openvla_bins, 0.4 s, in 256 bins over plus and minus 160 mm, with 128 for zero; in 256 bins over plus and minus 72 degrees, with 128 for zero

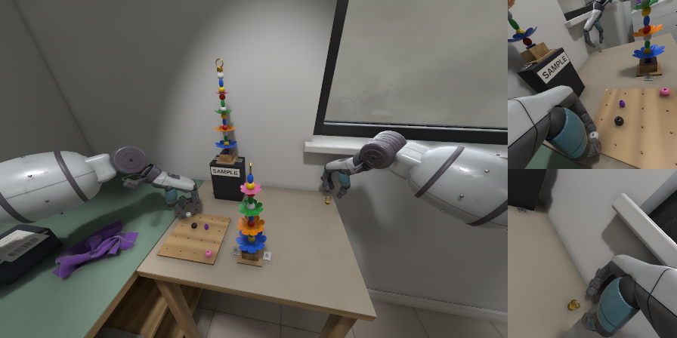R 320 84 673, 13 83 54, -35 -47 81, 32, tips 21 32 153, 34 84 154, 9 84 154. L -239 155 613, 7 92 39, -87 25 -43, 4, tips 21 -40 154, 24 -75 155, 9 -54 92. Base. Head 10 30. Camera 1269, 0 -87 -50

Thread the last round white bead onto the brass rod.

128 128 128 128 128 128 67 128 128 128 128 128 128 128 128 128 128 128 128 128 128 128 0 128 122 126 129 134 126 128 128 124 128 128 128 128 128
